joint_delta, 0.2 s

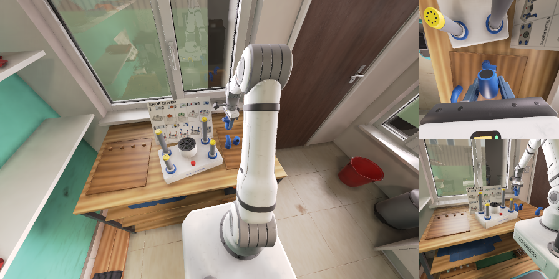R joints 11 31 101 0 48 -107, 591 -105 217, 1 0 -100, 99 11 1, 41. Torso joints 521. Base. Head -12 49. Camera 0 134 790, 65 -13 -75, -20 -98 0

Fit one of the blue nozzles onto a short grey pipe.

R444445570502487545488 B500500500
